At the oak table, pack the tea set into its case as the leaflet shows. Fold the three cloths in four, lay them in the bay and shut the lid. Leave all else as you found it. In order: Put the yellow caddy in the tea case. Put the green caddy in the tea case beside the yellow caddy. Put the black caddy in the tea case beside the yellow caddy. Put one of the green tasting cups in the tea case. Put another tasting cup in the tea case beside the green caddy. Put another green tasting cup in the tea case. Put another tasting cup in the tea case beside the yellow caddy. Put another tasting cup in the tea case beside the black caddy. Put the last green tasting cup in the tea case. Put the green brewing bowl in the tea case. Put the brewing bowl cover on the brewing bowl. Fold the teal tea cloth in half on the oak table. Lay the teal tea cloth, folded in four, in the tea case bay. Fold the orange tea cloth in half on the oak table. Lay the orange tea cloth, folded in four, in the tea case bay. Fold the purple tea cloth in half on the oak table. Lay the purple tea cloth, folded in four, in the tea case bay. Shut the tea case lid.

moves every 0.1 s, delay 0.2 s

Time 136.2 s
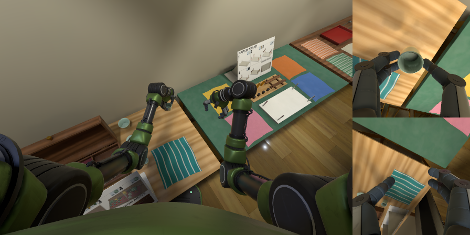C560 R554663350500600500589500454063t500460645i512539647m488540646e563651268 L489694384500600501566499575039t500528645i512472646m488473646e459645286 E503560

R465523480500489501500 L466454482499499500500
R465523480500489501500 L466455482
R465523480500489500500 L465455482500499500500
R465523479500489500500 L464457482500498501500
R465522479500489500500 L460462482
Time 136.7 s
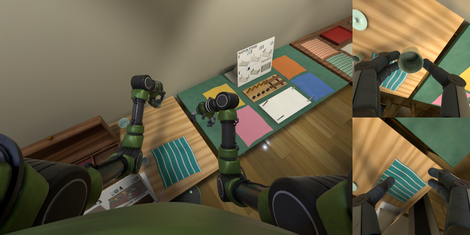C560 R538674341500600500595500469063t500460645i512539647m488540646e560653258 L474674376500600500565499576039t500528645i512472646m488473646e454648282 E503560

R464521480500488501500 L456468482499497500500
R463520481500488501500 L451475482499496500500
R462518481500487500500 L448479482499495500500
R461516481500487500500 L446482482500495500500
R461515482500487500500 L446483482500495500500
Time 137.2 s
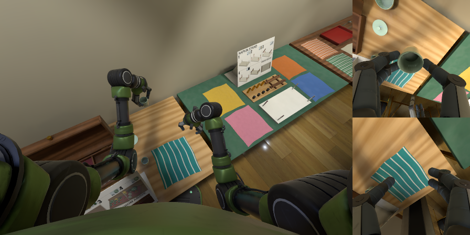C560 R522683333500600500599500487063t500460645i512539647m488540646e558654251 L456659368500600500562499579039t500528645i512472646m488473646e449648281 E503560

R461515482500488501500 L446484482500495501500
R461516482500488501500 L447484482499495501500
R460516482500487501500 L447483482499496501500
R460515482500487501500 L447483482500496500500
R461515482500487501500 L447483482500495500500
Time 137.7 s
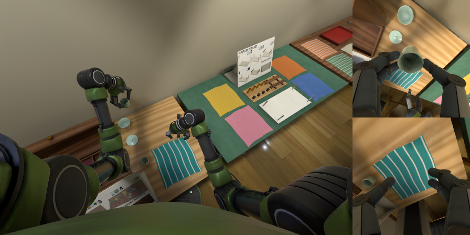C560 R505691325500600500600500506063t500460645i512539647m488540646e557654249 L432652360500600500555500583039t500528645i512472646m488473646e442648280 E503560

R461515481500487500500 L448484482500495500500
R461515481500487500500 L454485484500496501500
R461515481500487501500 L463487487500497501500
R461515482500487501500 L474491490
R462516482500488501500 L483493493499498500500
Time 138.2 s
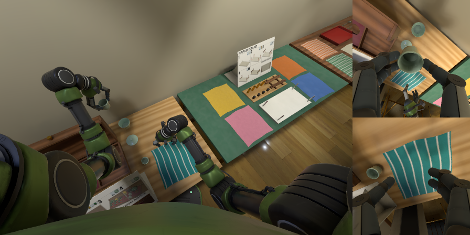C560 R487698317501600500596499526063t500460645i512539647m488540646e554654251 L409645353500600501550499587039t500528645i512472646m488473646e432647281 E503560

R462515482500488501500 L491496495
R462516481500488501500
R462516481500488501500
R463519481500489500500
R467523481500492500500
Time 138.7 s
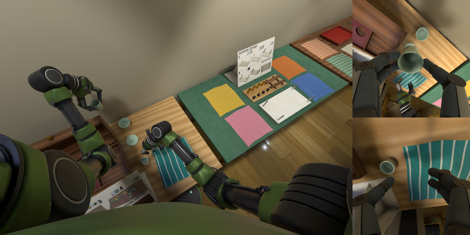C560 R470705309500600500590500544063t500460645i512539647m488540646e548653255 L403643351501600500548500588039t500528645i512472646m488473646e428645282 E503560

R472528481500494501500
R480535484500497501500
R486538488
R493536492
R497531496
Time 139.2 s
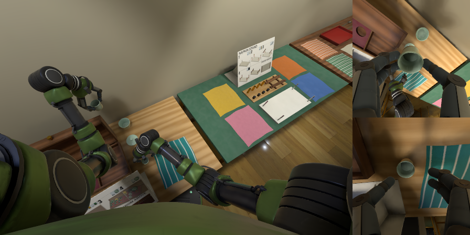C560 R457717302500600500585500553063t500460645i512539647m488540646e540651258 L403643351500600500548500588039t500528645i512472646m488473646e429645282 E503560

R500522498
R501516499
R501508499
R501503499
hold
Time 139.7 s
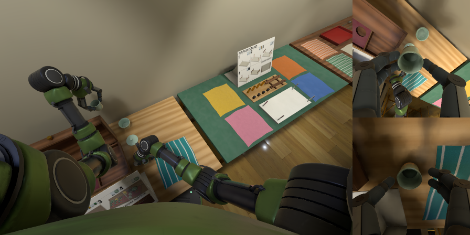C560 R455729301500600500585500553063t500460645i512539647m488540646e537650260 L403643351500600500548500588039t500528645i512472646m488473646e429645282 E503560

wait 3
L502499499
L503499499
hold
L502499499
hold
hold
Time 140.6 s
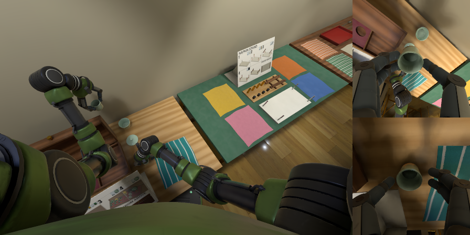C560 R455730301500600500585500553063t500460645i512539647m488540646e537650260 L403643351500600500548500588039t500528645i512472646m488473646e429645282 E503560

R500499499t500502500i500499500m500499500
R499499499t500505500i500496500m500496500
Rt500507500i500492500m500493500
Rt500512500i500488500m500488500
Rt500512500i500488500m500488500
Rt500511500i500489500m500488500
Rt500502500i500498500m500499500
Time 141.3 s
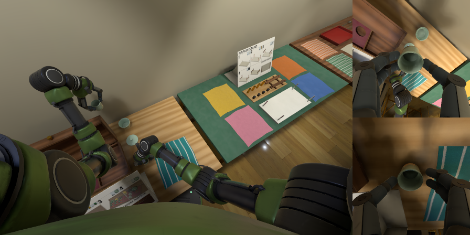C560 R455730300500600500585500553050t500466645i512533647m488534646e536650260 L403643351500600500548500588039t500528645i512472646m488473646e429645282 E503560

Rt500504498i500496498m500499499
Ri500496498
Rt500507498i500493498m500496499
Rm500495499
Rt500507499i500492499
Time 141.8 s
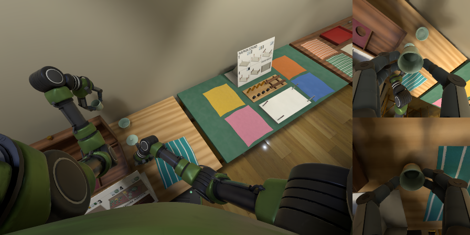C560 R455730300500600500585500553040t500472645i512529646m488528646e536650260 L403643351500600500548500588039t500528645i512472646m488473646e429645282 E503560

Rt500508499i500491499m500494500
Rm500494499
hold
R501498499t500506499i500494498m500497499
R501489499
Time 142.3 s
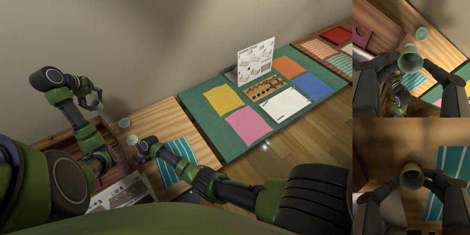C560 R455730301500600500585500553038t500472645i512528647m488527646e536650260 L403643351500600500548500588039t500528645i512472646m488473646e429645282 E503560

R502477499
R505462502i500494499
R511452506500501500500
R519448512500503500500
R529452517500505500500t500507498i500493498m500496499
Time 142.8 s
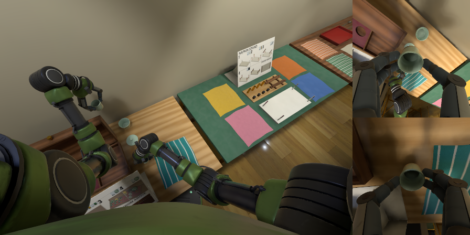C560 R456721301500600500585500553039t500472645i512528647m488527646e538650259 L403643351500600500548500588039t500528645i512472646m488473646e429645282 E503560

R538460521500509499500t500508498i500492498m500495499
R546468523500512499500i500491498m500494499
R550475522500515499500t500508498
R553479522500516500500
R554480522500516500500
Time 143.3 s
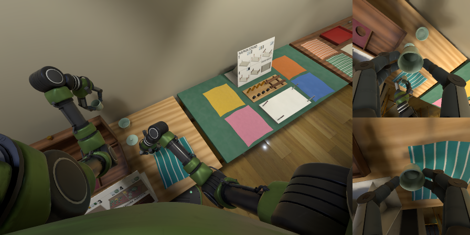C560 R470702310500600500590500543038t500472645i512528647m488527646e546652256 L403643351500600500548500588039t500528645i512472646m488473646e429645282 E503560

R554480522500516500500
R554481521500517499500
R553481522500517499500
R553481522500517499500
R554481522500517499500
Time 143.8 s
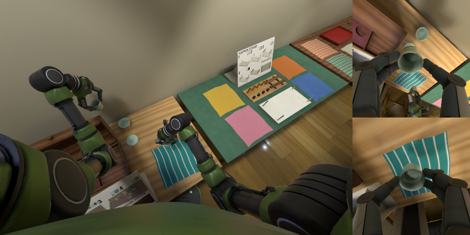C560 R493694320499600500598501519038t500472645i512528647m488527646e555654251 L403643351500600500548500588039t500528645i512472646m488473646e428645282 E503560

R554481521500517499500
R554480522500517499500
R553479522501516500500
R552477523501516500500
R549474524500515499500
